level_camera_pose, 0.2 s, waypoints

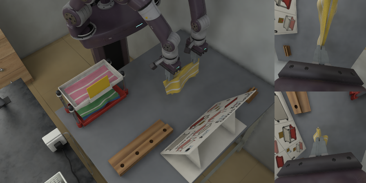R 87 897 750, 1 100 0, -64 1 77, 2. L 219 897 854, 0 100 -1, -65 1 76, 3. Base. Camera 1122, -6 80 60, 100 8 0
R522724437501600500436501577002 L555724464500600499435501576003 B500500500

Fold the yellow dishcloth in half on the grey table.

R517716442501600500437500577002 L551716469500600500436500577005 B501501500
